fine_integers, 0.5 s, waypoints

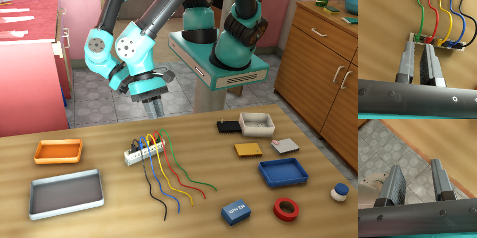R 483 312 73, -60 64 -48, 73 68 0, 40. L 503 498 118, -10 54 -83, 98 20 1, 13. Camera 762 1158 639, -36 -71 -60, -91 41 6
48268,31167,7281,-8418,-19310,-5014,3957,50325,49780,11839,-16702,-20492,-5140,1287

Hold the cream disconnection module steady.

48269,31183,7268,-8419,-19309,-5011,3957,49708,53201,6700,-16799,-20428,-5169,1287
